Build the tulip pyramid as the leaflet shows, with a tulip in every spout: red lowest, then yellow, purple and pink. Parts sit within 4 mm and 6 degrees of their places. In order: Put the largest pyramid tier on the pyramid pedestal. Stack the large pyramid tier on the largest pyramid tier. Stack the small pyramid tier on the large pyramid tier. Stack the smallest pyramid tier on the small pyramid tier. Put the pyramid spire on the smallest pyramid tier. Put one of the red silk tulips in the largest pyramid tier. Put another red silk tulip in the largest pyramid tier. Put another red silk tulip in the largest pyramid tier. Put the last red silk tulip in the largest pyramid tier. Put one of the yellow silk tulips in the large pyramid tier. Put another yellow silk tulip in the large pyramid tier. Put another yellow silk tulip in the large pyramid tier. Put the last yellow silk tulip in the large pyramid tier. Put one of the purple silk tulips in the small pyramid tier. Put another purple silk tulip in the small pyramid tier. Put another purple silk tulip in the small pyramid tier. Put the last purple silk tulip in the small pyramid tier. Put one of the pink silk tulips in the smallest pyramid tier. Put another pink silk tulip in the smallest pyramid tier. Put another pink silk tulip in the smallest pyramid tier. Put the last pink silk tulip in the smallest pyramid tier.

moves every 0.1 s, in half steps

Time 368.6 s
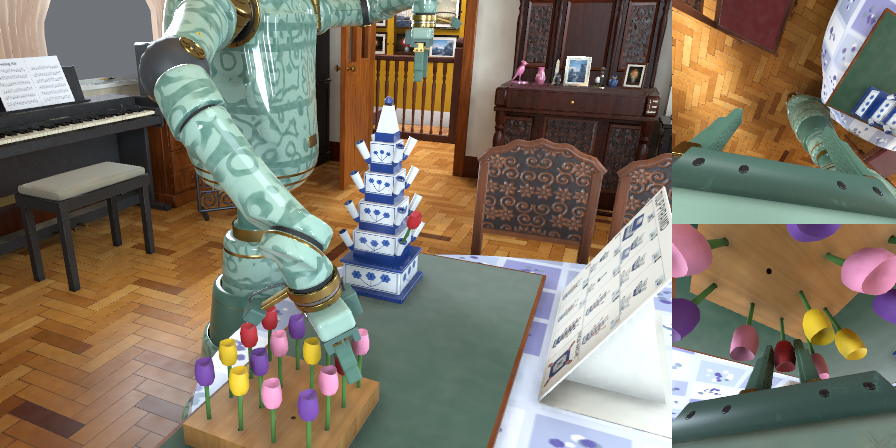C521 R507619414532594512466500594024e447522444 L558543640500600500474500403110e522500702

R500500500
hold
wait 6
R501490502
R499478502
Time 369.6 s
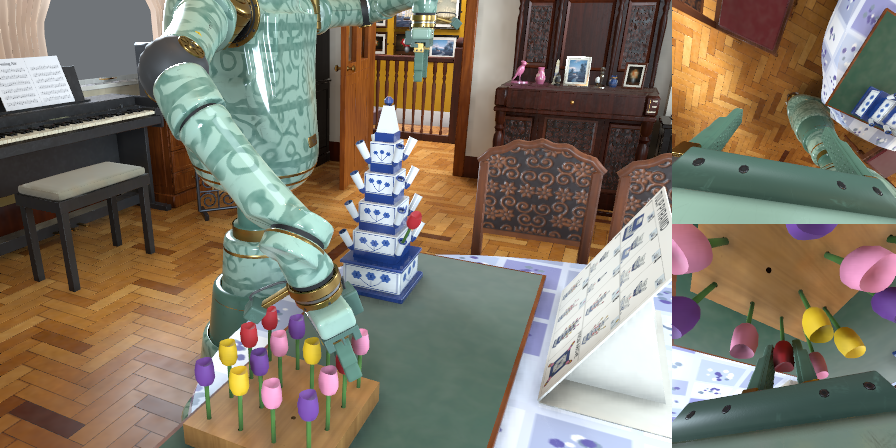C521 R507618414532594512466500594024e446522444 L558543640500600500474500403110e522500702

R500454500
R502436501
R512426501
R530426505500498500500
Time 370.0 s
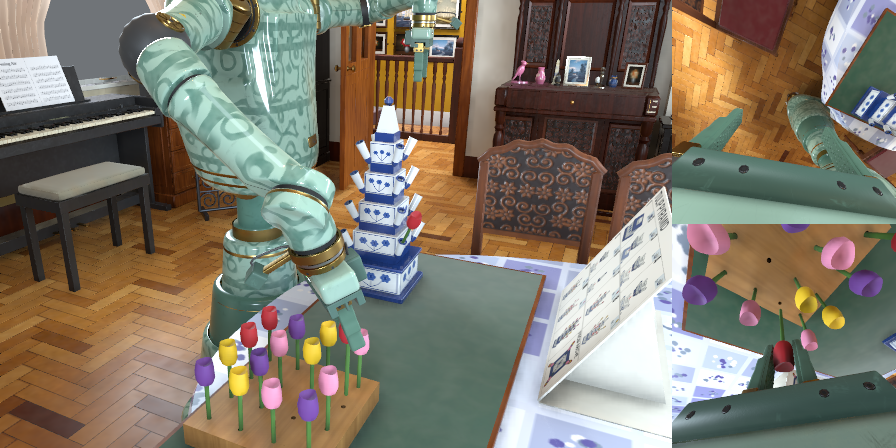C521 R509605414532594511466500594024e441515443 L558543640500600500474500403110e522500702

R552432513501492502500
R571438527503486505500
R581448545505480506500
R581460559504476507500
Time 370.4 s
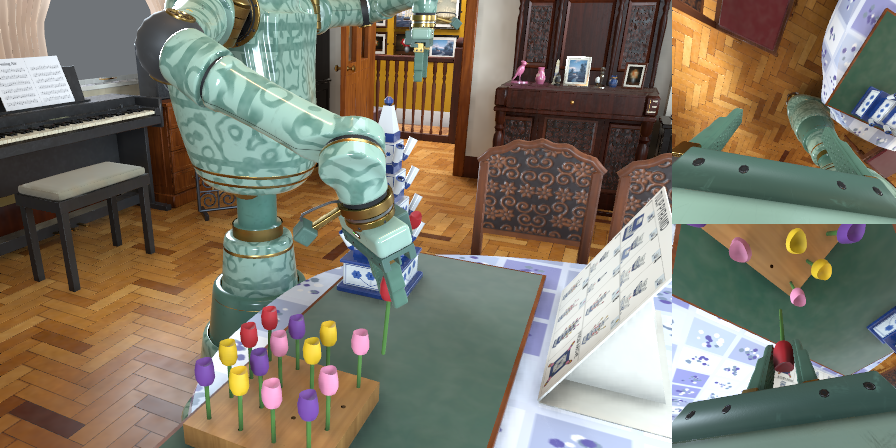C521 R524593421527595517456497590024e447514443 L558543640500600500474500403110e522500702

R574470576504474507500
R566476586502474507500e555500504
R555482595502476509500
R550484600502476509500
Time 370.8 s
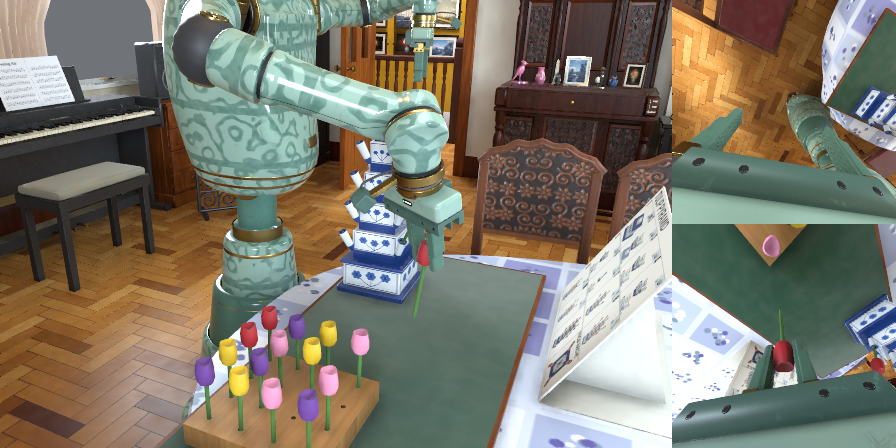C521 R537588440518596522441493580024e458515444 L558543640500600500474500403110e522500702

R543490602504476509500
R539492603504476509500
R535492606501476511500
R533492608501476511500
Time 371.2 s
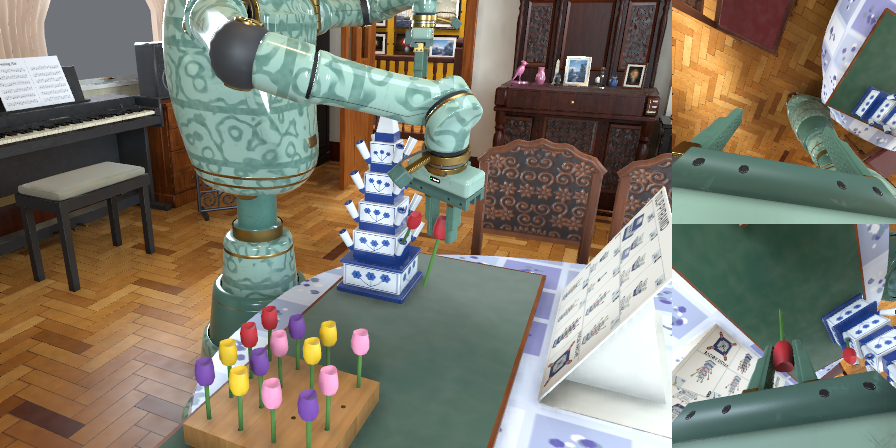C521 R546586462507597525428487568024e469516447 L558543640500600500474500403110e522500702

R531494609501476511500
R529494608500476513500e572498532
R527494606500478513500
R527494608502478513500
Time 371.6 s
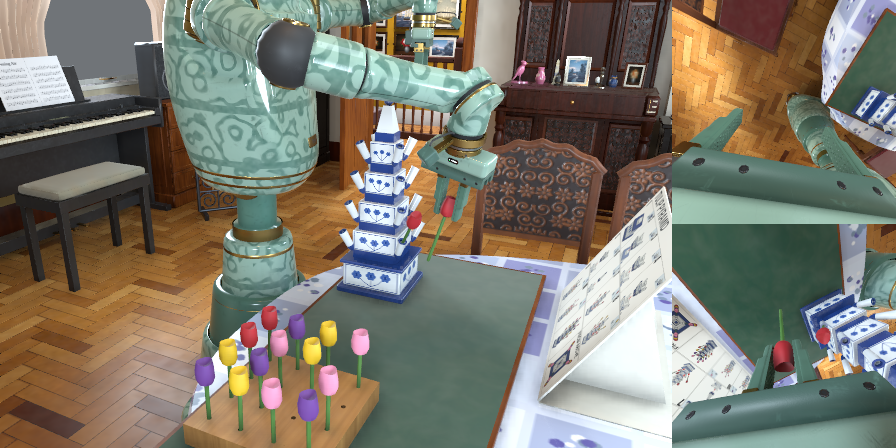C521 R552585485493597525419480555024e484516453 L558543640500600500474500403110e522500702

R525494607502476515500
R525492605500476515500
R525494607500476515500
R523494607500476515500
